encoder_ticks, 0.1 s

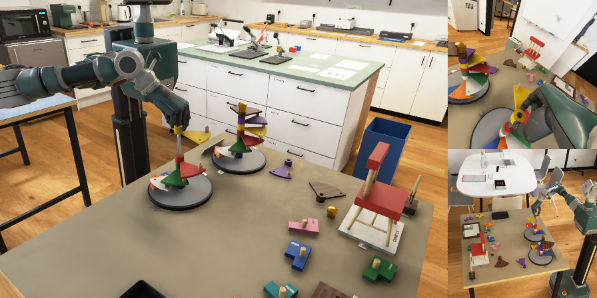R joints 127 86 -110 130 -84 64 -147, 418 -216 237, -7 23 -97, 96 28 0, 11, tips 16 28 124, 15 62 126, 7 45 62, -10 43 56, -22 42 51. Torso joints 683. Base. Camera 1015 -834 623, -50 72 -48, 81 59 4
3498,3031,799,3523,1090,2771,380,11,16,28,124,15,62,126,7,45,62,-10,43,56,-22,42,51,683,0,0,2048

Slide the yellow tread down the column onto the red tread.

3457,3045,778,3538,1044,2728,381,0,21,64,107,23,23,105,7,45,62,-10,43,56,-21,42,51,683,0,0,2048
